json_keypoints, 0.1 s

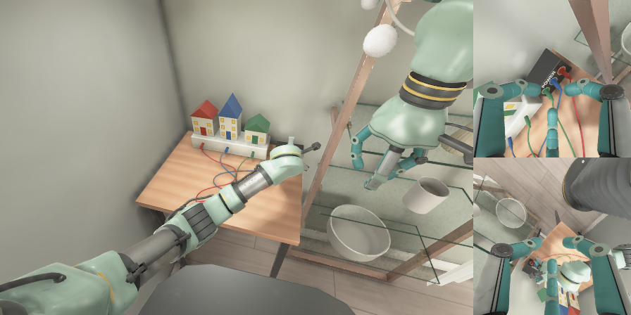R 410 -180 330, 0 -1 -100, -14 99 -1, 40, tips 0 -28 146, 24 14 146, -24 14 147. L 683 -65 99, 78 -15 -61, -37 -89 -26, 42, tips 0 28 132, 24 -14 133, -28 -15 132. Base. Head 12 43. Camera 107 16 611, 71 15 -69, 21 -98 0
{"right": {"points": [410.0, -179.4, 450.4, 414.1, -210.2, 330.6, 405.7, -150.7, 330.1], "thumb": [0.0, -27.8, 146.2], "index": [24.4, 13.7, 146.3], "middle": [-24.4, 14.3, 146.5]}, "left": {"points": [589.7, -47.9, 172.3, 671.8, -93.2, 91.2, 694.8, -37.5, 107.4], "thumb": [0.0, 28.2, 132.4], "index": [23.8, -13.9, 132.7], "middle": [-28.0, -15.4, 132.4]}, "base": [0.0, 0.0, 0.000], "head": [0.211, 0.752]}

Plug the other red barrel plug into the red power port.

{"right": {"points": [410.0, -179.6, 450.4, 414.1, -210.5, 330.7, 405.7, -151.1, 330.1], "index": [24.8, 13.7, 146.3], "middle": [-24.7, 14.4, 146.6]}, "left": {"points": [575.5, -50.8, 213.2, 657.0, -82.8, 125.8, 678.8, -31.2, 148.0], "thumb": [0.0, 28.3, 132.2], "index": [24.0, -14.0, 132.6], "middle": [-24.8, -14.3, 132.9]}, "base": [0.2, 0.0, 0.000]}
